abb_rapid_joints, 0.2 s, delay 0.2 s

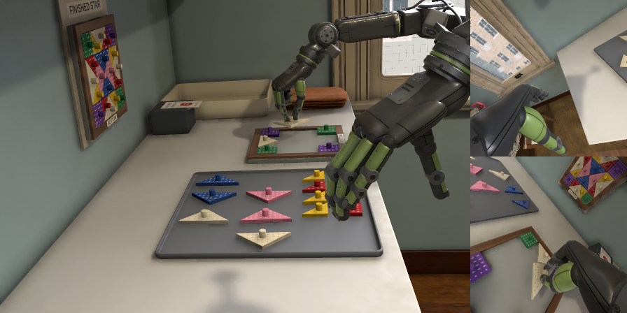R joints 80 93 -83 95 96 -50 -9, 438 -515 838, 1 0 -100, 99 16 1, 1, tips 15 34 125, 17 56 126, 6 44 66, -10 42 59, -21 40 53. L joints 70 59 -39 108 65 -96 35, 498 315 971, 0 0 -100, -100 0 0, 96, tips 15 12 123, 21 -106 124, 4 -106 125, -13 -107 122, -28 -104 102. Torso joints 288. Base. Camera 709 846 1223, -8 -94 -33, -99 11 -8
T_ROB_R: MoveAbsJ [80.0,93.2,-82.9,95.3,95.9,-50.1,-9.1], vmax, fine, tool0;
T_ROB_R: g_MoveTo 1.2;
T_ROB_R: Set_thumb [15.1,33.8,124.7];
T_ROB_R: Set_index [16.6,56.3,126.3];
T_ROB_R: Set_middle [6.1,43.9,65.7];
T_ROB_R: Set_ring [-9.6,41.7,58.5];
T_ROB_R: Set_little [-21.4,40.5,52.9];
T_ROB_L: MoveAbsJ [69.5,59.4,-38.9,108.5,65.2,-95.8,35.4], vmax, fine, tool0;
T_ROB_L: g_MoveTo 96.0;
T_ROB_L: Set_thumb [15.0,12.0,123.1];
T_ROB_L: Set_index [21.1,-105.6,124.2];
T_ROB_L: Set_middle [4.0,-106.2,125.3];
T_ROB_L: Set_ring [-12.6,-106.9,121.5];
T_ROB_L: Set_little [-28.1,-104.4,102.2];
Set_torso [288.0];
Set_base [0.0,0.0,0.0];

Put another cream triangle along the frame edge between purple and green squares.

T_ROB_R: MoveAbsJ [80.1,96.9,-88.2,88.6,105.8,-47.1,-24.0], vmax, fine, tool0;
T_ROB_R: g_MoveTo 0.0;
T_ROB_R: Set_thumb [16.0,43.4,122.1];
T_ROB_R: Set_index [17.9,46.6,123.2];
T_ROB_R: Set_middle [6.0,43.8,65.5];
T_ROB_R: Set_ring [-9.8,41.1,59.1];
T_ROB_R: Set_little [-20.8,40.5,53.4];
T_ROB_L: MoveAbsJ [69.7,59.3,-38.9,108.4,65.2,-96.0,35.4], vmax, fine, tool0;
Set_torso [286.6];
